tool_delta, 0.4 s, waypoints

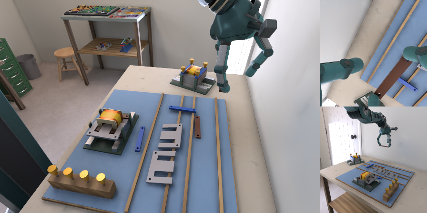R 176 227 386, 25 97 -7, -94 26 23, 75, tips 0 -25 148, 47 27 153, -51 29 152. Base. Camera 455, -2 64 77, 100 3 0

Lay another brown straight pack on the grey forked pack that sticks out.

R557575507497511541485t500500500i468481492m533481494
